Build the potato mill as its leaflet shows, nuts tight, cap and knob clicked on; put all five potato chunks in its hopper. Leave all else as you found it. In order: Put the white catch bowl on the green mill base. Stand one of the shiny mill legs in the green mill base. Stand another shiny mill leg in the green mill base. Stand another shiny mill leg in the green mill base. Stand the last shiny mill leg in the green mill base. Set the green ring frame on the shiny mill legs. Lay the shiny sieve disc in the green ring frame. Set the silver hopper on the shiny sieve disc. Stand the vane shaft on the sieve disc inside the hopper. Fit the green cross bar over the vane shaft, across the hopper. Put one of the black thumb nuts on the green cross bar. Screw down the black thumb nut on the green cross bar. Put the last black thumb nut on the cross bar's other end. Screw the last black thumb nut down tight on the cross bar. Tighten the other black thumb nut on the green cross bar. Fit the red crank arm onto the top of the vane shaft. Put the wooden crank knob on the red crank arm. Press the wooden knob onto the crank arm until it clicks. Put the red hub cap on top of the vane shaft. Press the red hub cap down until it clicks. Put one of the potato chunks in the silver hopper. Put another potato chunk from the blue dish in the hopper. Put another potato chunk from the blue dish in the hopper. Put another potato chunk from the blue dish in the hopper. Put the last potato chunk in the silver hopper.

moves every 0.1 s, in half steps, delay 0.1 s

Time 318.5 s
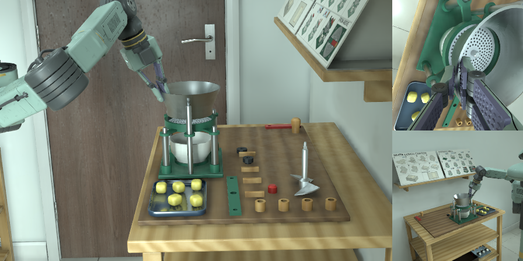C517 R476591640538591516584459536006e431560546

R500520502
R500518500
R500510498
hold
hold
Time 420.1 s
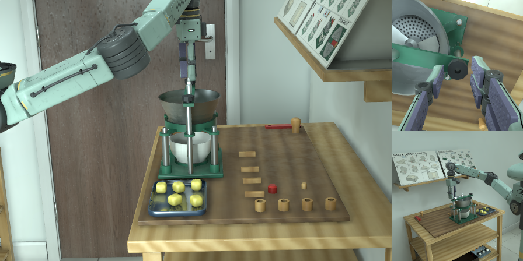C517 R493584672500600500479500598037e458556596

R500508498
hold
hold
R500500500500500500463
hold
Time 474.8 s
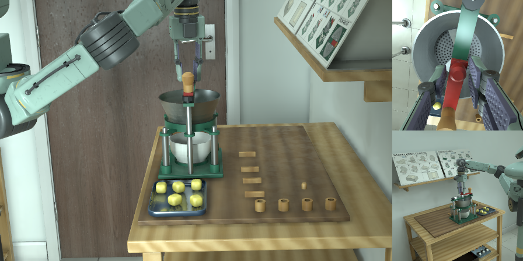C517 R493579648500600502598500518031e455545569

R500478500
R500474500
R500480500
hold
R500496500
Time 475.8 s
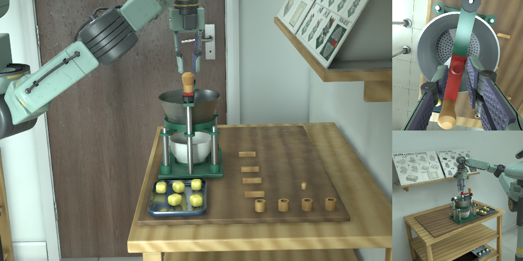C517 R493574648500600502598500518022e454543571

hold
hold
hold
hold
R500504500
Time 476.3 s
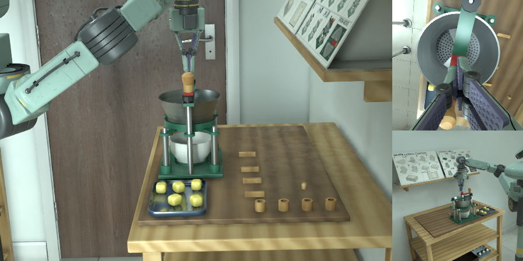C517 R493574648500600502598500518000e454543571

R500512500
R500520500
R500522500
R500524500
R502532500
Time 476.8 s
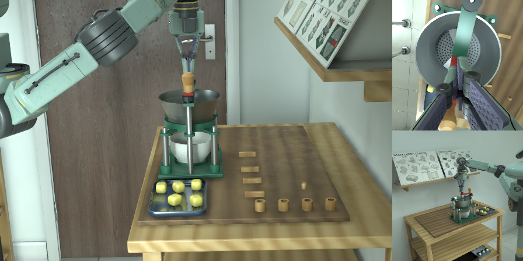C517 R493576648501600503598499518000e454544570

R502534502
hold
hold
R502514500
R500496500500500504540
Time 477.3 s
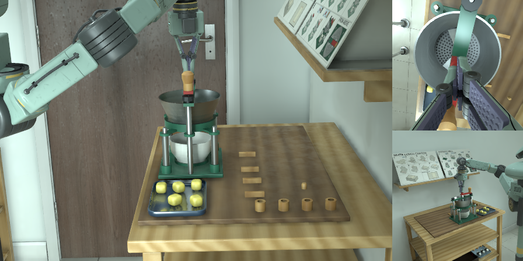C517 R493576648501600503598498518000e454544570

R492486495500502502500
R481480489500506500500e497502490
R461494477500514498500e494516470
R446516466500522498500e481516449
R433532452500530496500
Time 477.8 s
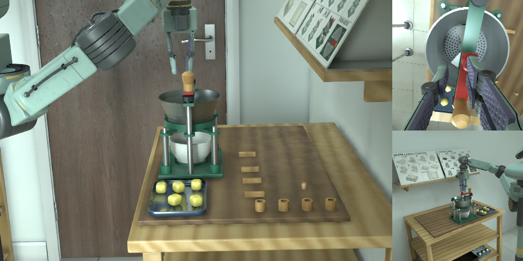C517 R486575644501600503600498509034e452546564

R430538441500538496500
R440546430500548498500
R457548421502556498500
R471548416502560496500
R477550414502562496500
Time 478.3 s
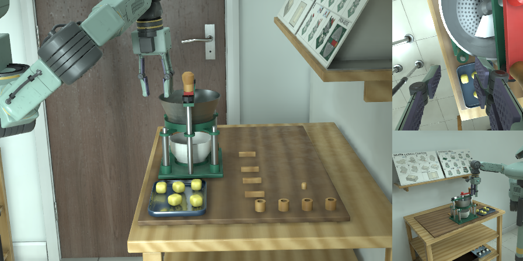C517 R473585627506600502595495470046e438547547

R483550415502562498500e440544434
R489554419504560498500e448554441
R505564426502556500500
R522572435500550504500
R543578455499538508500
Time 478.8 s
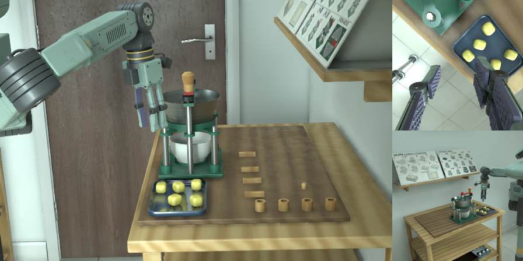C517 R471600606509600500566494425046e421556530

R556578472501526510500
R561574484501518510500
R555568490499514508500
R536552494500508504500
R516536499
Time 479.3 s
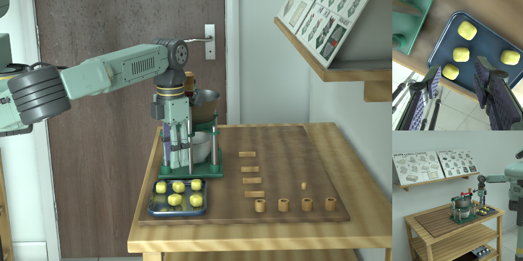C517 R485621600500600500548500412046e427564530

R506518502
hold
R500500500
hold
hold
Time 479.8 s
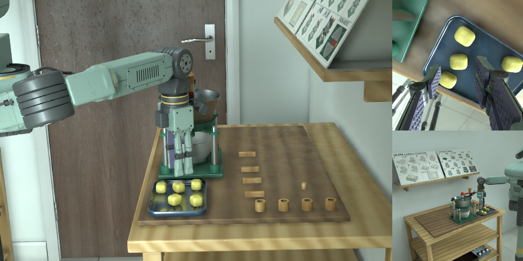C517 R485624600500600500548500412046e428565530

hold
R500516500
R500532498
R500542498
R502540498
R500536500
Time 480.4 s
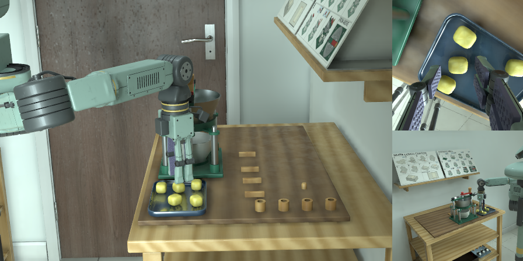C517 R486629599500600500548500413046e428567529

R500526500
R500514500
hold
hold
R500500500500500502482
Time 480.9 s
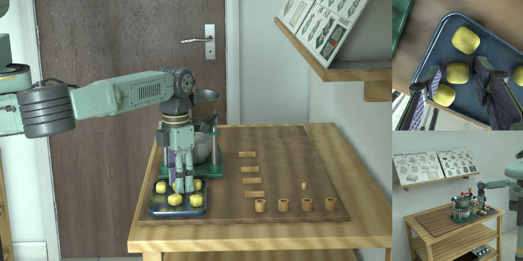C517 R486635599500600500548500413046e429570529

hold
hold
hold
hold
hold
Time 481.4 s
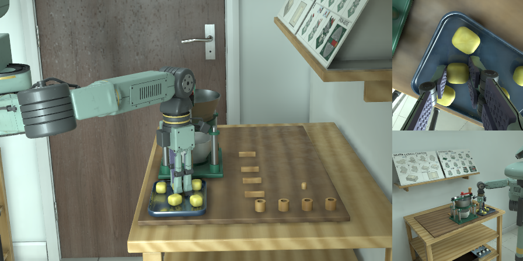C517 R486635599499600500548500413029e429570529

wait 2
R498478500
R494454498500494500500
R476438494498474502500
R459436489496454504500
R446428491496438506500
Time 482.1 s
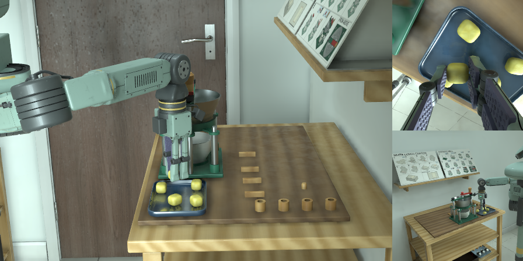C517 R482625599499600499559500419029e427566529

R444424494494430506500e484488497
R453420511492424505500e505484508
R470422526490426505500
R483416543490424505500
R492414556488424505500
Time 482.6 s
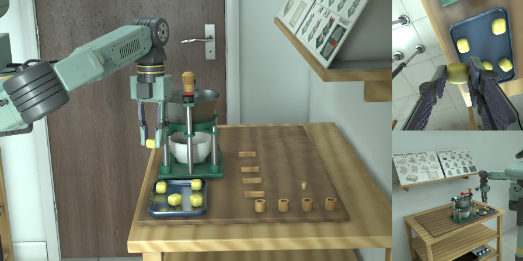C517 R471604601498600491596499472028e425561529

R498420560488428503500
R500426560488426501500
R502438556490426499500e537460554
R506448557490424499500e525454552
R509462553490426497500e529474546
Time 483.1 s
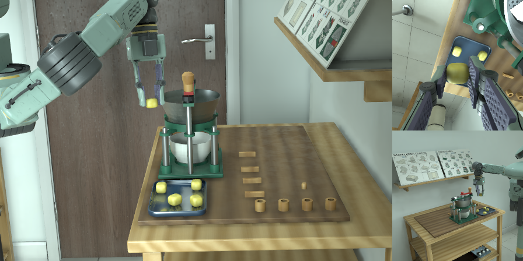C517 R471585616507598482592500539028e438551544

R511476549490426495500e538498539
R515488547490424495500e536508532
R515496545492426495500e515494521
R517504543492426493500e513500515
R518510539492428493500e523520512
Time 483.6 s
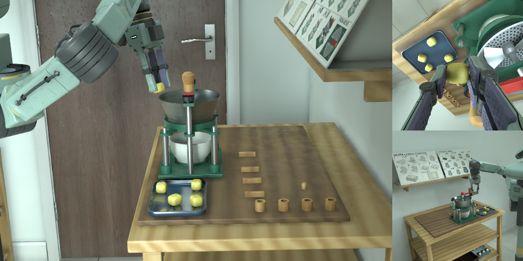C517 R474580629523596484547504588028e446548553

R519516541492424493500e531536510
R519516541492426493500e526534506
R518516539494430494500e508516499
R516518533494440496500e502510496
R515522521496460496500e504516496
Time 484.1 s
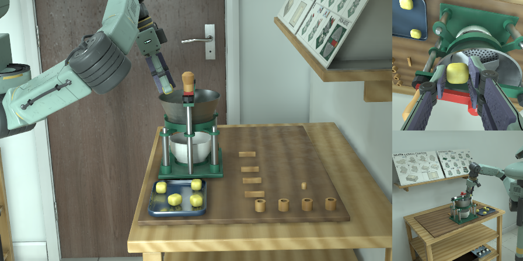C517 R479584640535593497483509598028e451554555

R513524513498478498500
R508516505
hold
hold
hold
hold
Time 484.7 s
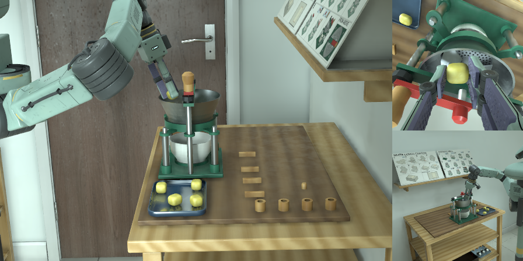C517 R481588642537593501469511594028e452557555

R508514501
R514530501
R516540499
R516542499
R514536501
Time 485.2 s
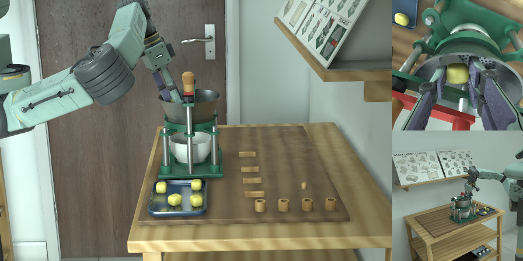C517 R484596642537593501469511594028e453560554

R510528501500500500506
R506514500
hold
hold
hold
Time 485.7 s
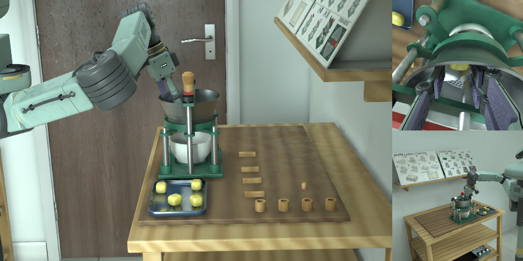C517 R486599642537593501469511594035e454562554

hold
R490478499
R482454499500500500507
R476436496
R477430490
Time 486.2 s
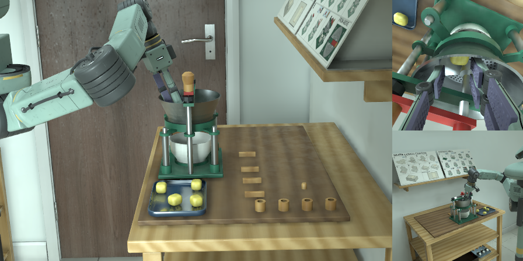C517 R483593642537593501469511594036e453560554

R480422473500500502500
R483420453500500504500
R480442435500498506500e453486455
R475474422500494506500e438496438
R470502408499492508500e421510423
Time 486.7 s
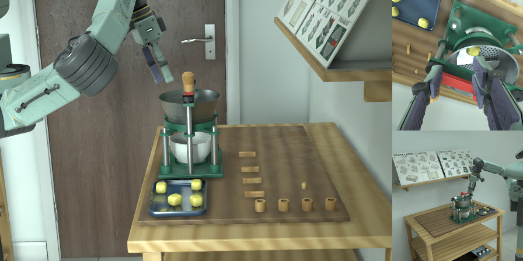C517 R477575628534594502467510594042e442553545

R466524402499492508500e411522420
R470542404497490510500e405526424
R476554410497488514500e404524436
R481570417497486516500e415534446
R489582423495486516500e443554458
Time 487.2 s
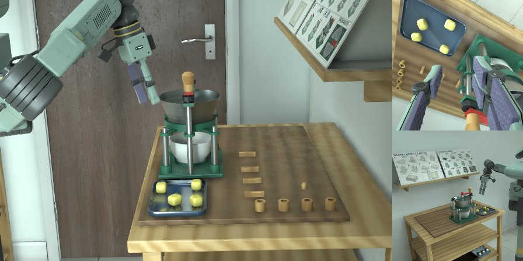C517 R470585606525597504458508590042e422559529

R496588436495484518500e472566470
R502596444495484518500e479564477
R503596448495484518500e467532482
R503594448495484516500e469528486
R503590450495484516500e481534489
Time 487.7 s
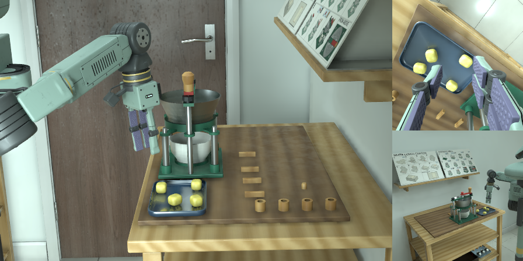C517 R470612588507600502442502582042e409575520

R503584456495484514500e491542491
R502566472495490508500
R499544488498496504500
R498522496
hold
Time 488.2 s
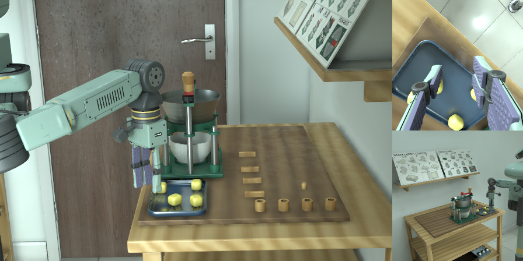C517 R470627581500600500436500577042e407582518

hold
hold
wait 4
R524500500
R546500499
R560500498
